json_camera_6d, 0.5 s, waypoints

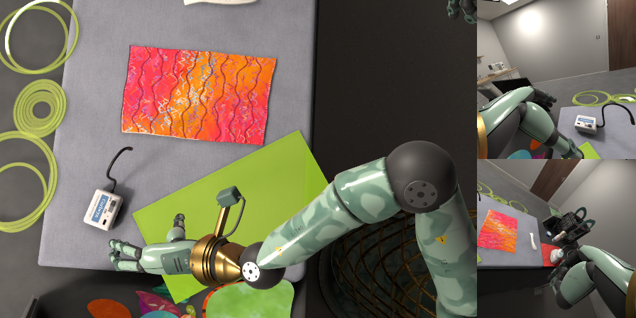R 264 -178 658, -1 19 98, -66 -74 14, 0, tips 18 37 67, 15 40 104, 5 37 62. L -128 105 770, -38 -26 89, 89 -37 28, 81, tips 13 10 103, 18 -89 104, 3 -90 105. Camera 1803, 2 -19 -98
{"right": {"position": [0.264, -0.178, 0.658], "rotation": [-0.752, 0.644, -0.139, -0.659, -0.740, 0.136], "gripper": 0.000, "thumb": [0.018, 0.037, 0.067], "index": [0.015, 0.040, 0.104], "middle": [0.005, 0.037, 0.062]}, "left": {"position": [-0.128, 0.105, 0.770], "rotation": [-0.254, -0.892, -0.374, 0.888, -0.368, 0.276], "gripper": 0.081, "thumb": [0.013, 0.010, 0.103], "index": [0.018, -0.089, 0.104], "middle": [0.003, -0.090, 0.105]}}

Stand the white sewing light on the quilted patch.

{"right": {"position": [0.264, -0.178, 0.658], "rotation": [-0.752, 0.644, -0.140, -0.659, -0.740, 0.135], "gripper": 0.000, "thumb": [0.018, 0.037, 0.068], "index": [0.014, 0.040, 0.105], "middle": [0.005, 0.036, 0.063]}, "left": {"position": [-0.175, 0.098, 0.826], "rotation": [-0.528, -0.590, -0.611, 0.602, -0.767, 0.220], "gripper": 0.081, "thumb": [0.013, 0.010, 0.103], "index": [0.018, -0.089, 0.104], "middle": [0.003, -0.089, 0.105]}}
